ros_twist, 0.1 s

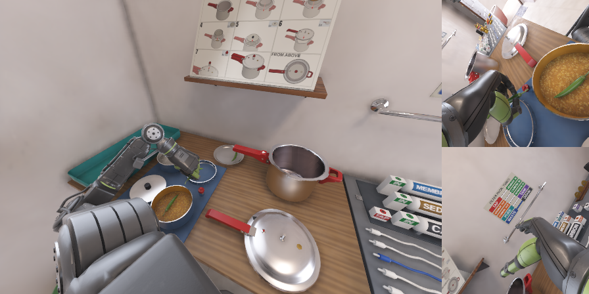R 455 -203 374, 59 79 16, 79 -61 10, 96, tips 15 -12 123, 21 106 124, 4 106 125, -13 107 122, -28 104 102. L 286 414 99, 22 7 -97, -29 96 1, 0, tips 17 -35 106, 19 -57 108, 7 -44 66, -10 -42 60, -21 -41 54. Base. Head 43 38. Camera 83 61 553, 57 54 -61, 69 -73 0

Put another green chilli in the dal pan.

right_twist: {linear: {x: -0.003, y: -0.002, z: 0.001}, angular: {x: 0.00, y: 0.00, z: 0.00}}
right_gripper: {position: 0.096}
right_thumb: {thumb_x: 0.000, thumb_y: 0.000, thumb_z: 0.000}
right_index: {index_x: 0.000, index_y: 0.000, index_z: 0.000}
right_middle: {middle_x: 0.000, middle_y: 0.000, middle_z: 0.000}
right_ring: {ring_x: 0.000, ring_y: 0.000, ring_z: 0.000}
right_little: {little_x: 0.000, little_y: 0.000, little_z: 0.000}
left_twist: {linear: {x: -0.217, y: -0.041, z: -0.010}, angular: {x: 0.00, y: 0.00, z: 0.00}}
left_gripper: {position: 0.000}
left_thumb: {thumb_x: 0.000, thumb_y: 0.000, thumb_z: 0.000}
left_index: {index_x: 0.000, index_y: 0.000, index_z: 0.000}
left_middle: {middle_x: 0.000, middle_y: 0.000, middle_z: 0.000}
left_ring: {ring_x: 0.000, ring_y: 0.000, ring_z: 0.000}
left_little: {little_x: 0.000, little_y: 0.000, little_z: 0.000}
cmd_vel: {linear: {x: 0.000, y: 0.000}, angular: {z: 0.00}}
head: {pan: 0.00, tilt: 0.00}
